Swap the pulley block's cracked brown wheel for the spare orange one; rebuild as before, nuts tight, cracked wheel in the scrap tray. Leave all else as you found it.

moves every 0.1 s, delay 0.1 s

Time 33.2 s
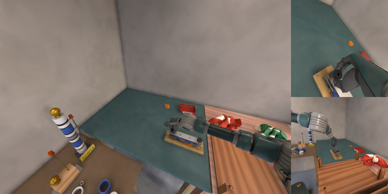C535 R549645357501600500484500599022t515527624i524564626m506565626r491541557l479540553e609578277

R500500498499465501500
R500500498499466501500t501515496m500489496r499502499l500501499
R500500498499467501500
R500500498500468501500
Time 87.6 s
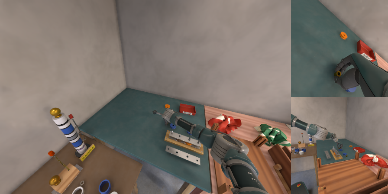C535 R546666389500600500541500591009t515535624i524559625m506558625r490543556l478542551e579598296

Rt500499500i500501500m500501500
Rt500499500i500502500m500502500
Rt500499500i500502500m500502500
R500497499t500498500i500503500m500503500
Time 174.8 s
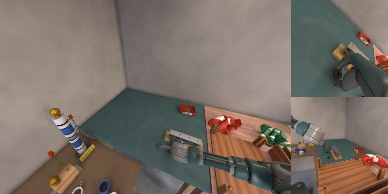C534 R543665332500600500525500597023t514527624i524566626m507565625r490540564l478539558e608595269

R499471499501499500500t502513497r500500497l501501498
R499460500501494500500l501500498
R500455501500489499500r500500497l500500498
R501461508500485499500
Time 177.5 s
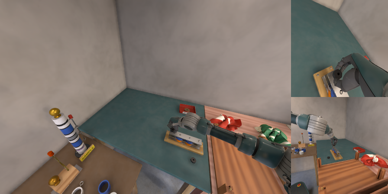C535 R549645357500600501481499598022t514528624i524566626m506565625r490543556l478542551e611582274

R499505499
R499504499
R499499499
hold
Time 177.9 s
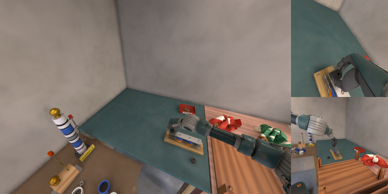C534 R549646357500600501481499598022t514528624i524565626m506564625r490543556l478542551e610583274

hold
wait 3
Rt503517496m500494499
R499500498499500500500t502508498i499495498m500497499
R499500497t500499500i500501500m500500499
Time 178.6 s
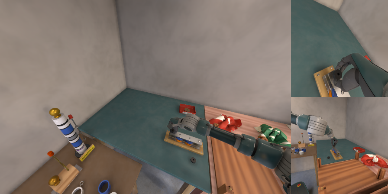C535 R549646357500600501481499598022t514527624i524565626m506565625r490543556l478542551e610583274

R499500495m500501499
R500500493t500498500i500501500m500501500
R500501492t500497500i500501500m500501500
R501501492t500496500i500501500m500501500
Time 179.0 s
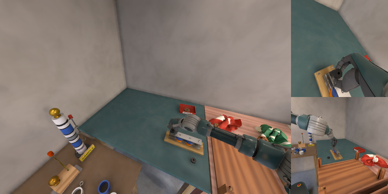C535 R549646355499600500481500598028t514526624i525570626m506569625r490543556l478542551e611582273

R507502494t500492500i499506499m500507499r500499502l500499501
R513502496t501493500i498506499m500507499r500498506l501498505
R519501491m500507499r500498504l500498504
R519500484i498500499m500502500r500498504l501498504
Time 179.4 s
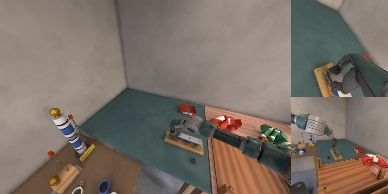C535 R553647354499600500481500598044t514519624i524580626m506577625r490541559l478540554e613582270

R508500476i499496499m500499500r500498504l501499504
R493499473i500494499l501500504
R477499479i501494499r500500502
R467499488i501497500r500500502
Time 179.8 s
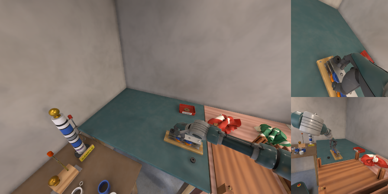C534 R554647345500600500481500598044t515517624i522576624m506577625r490539564l479539558e616580264

R467500504i502500501r500501501l500500501
R470502515i501500501m501506502r500501501
R487504524i501501501m502510503r500501501e488504520
R507504526m501511504
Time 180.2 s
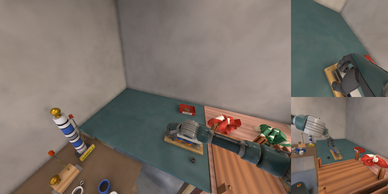C534 R543646348500600500481500598041t515517624i524575625m506572624r490540565l479539560e612584271

R523500519m501507502
R531499508
R529498495m500499500
R522499485m499497499
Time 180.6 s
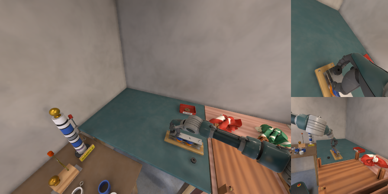C535 R553647354499600500481500598048t515518624i524580626m507581627r490540566l478539560e612582271

R507499476i499494500m499496499
R491499472i500493499
R476499478i500494499
R466500489
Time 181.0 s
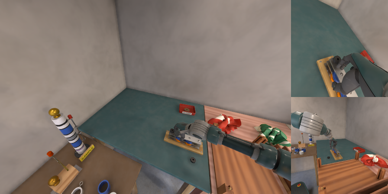C534 R554647345500600500481500598043t515517624i523574625m506577626r490540566l478539560e616580264

R467501504i501501500
R471502515i501502500e484508525
R488504525i500503500m502512502
R506504527m501512502
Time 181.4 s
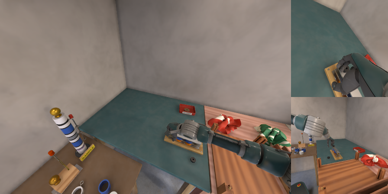C534 R543647348500600500481500598040t515517624i524575625m506571624r490540566l478539560e613583271

R522501519m500508501
R530499508
R529498495m499499500
R522499486m500496500
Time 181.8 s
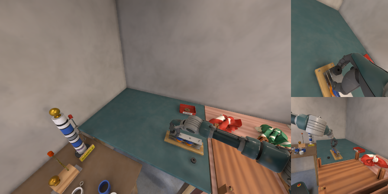C535 R553647354499600500481500598048t515517624i524579625m507581626r490540566l478539560e612582271

R512499487i500495500
Ri500494500
hold
hold
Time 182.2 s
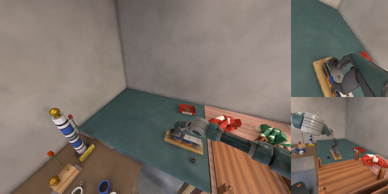C534 R557647351500600500481500598044t515517624i523576625m507577626r490540566l478539560e615580266

hold
Ri501499501
R496500492i501500501
R491500481
R482499477
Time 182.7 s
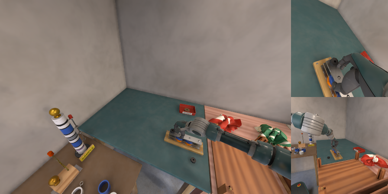C535 R557647350500600500481500598044t515517624i523576626m507577626r490540566l478539560e615580265

R470499482i502501500
R467500496i501503500
R468502509e485508524
R481504521m501507501
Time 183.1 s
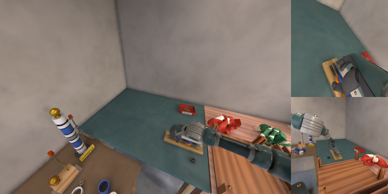C534 R548646344499600501481499598040t515517624i524575626m506570624r490540566l478539560e614582267

R499504526499500499500m500509502
R514501522
R524499513m499504501
R526499504
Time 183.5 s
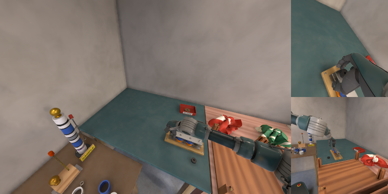C535 R546648352500600499481501598045t515517624i524576626m507579626r490540566l478539560e611584273

R522499498m500498499
R516499494i499497499m500497499
R512499488i498495499
R506499483i499495499
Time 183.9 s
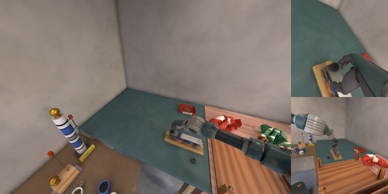C535 R555647353500600500481500598046t515517624i525580626m506578625r490540566l478539560e614581268

R501499481i499494499
R494499482
R487500485
R483500489i501499500
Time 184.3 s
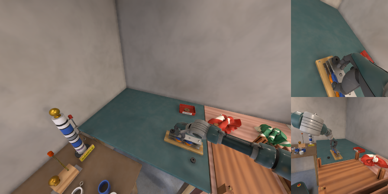C534 R556647347500600500481500598043t515517624i523574625m506577625r490540566l478539560e616580264

R480500493i501501500
R478500496i501502500
R476501500i500503501
R479502506m502506502e492503515
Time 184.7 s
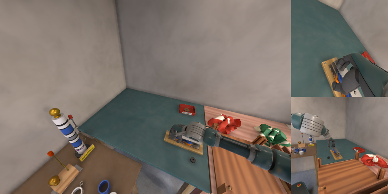C534 R549647344500600500482500598040t515517624i523574625m505571624r490540566l478539560e615582266

R485503513m501508502e491503516
R492502516m501508502
R500501517m500507502
R505499516
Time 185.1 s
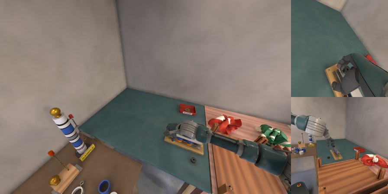C534 R543647348500600500481500598044t515517624i523576626m507577625r490540566l478539560e611584272

R509499516
R511499515500496500500m499500500
R510499511500488500500m499497499
R507499506500479500500m500496499e504488499
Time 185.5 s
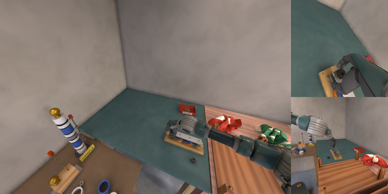C535 R547647355500600499479501598046t515517624i523576626m507580627r490540566l478539560e610583274

R503499501500472500500m500497499e503486501
R500498500500468501500
R499499499501465501500t500504500i500495500m500495500
R498499499501464501500t500505500i500494500m500495500
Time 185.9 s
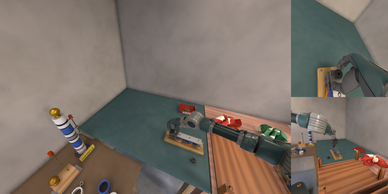C535 R549647356500600499445501584044t515517624i523576626m506577625r490540566l478539560e611579274

R498499498501466501500m500495500
R498499499500478501500t500504500i500494500m500495500
R499500499t500504500i500494500m500495500
Rt500504500i500494500m500495500
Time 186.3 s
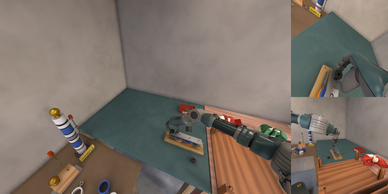C535 R549647357500600500415500552033t515522624i523570626m506571625r490540566l478539560e609580277

R499500498t500504500i500494500m500495500
Rt500504500i500499500m500495500
Rt500501499i500498499m500499499
Rt501515496i499491497m500492497r500500499l500500499
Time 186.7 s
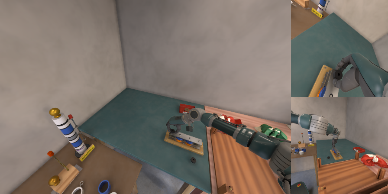C535 R549647357500600499414500552025t515526625i524565626m506566626r490540566l478539560e609581277

Rt503530489i498483494m499485493r500500497l501500497
Rt505540482i497478491m499480490
Ri497479492r500500497
Ri496479491m499479490r500500497l501500497
Ri496479492
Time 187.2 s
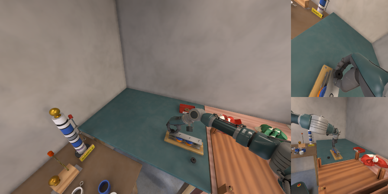C535 R549648356500600499414500552020t516529624i524563625m507565625r490540563l479539557e609581277

Rt504538482r500500497
Rr500501497l500500498
R499499499500506499500
R499499499500518499500
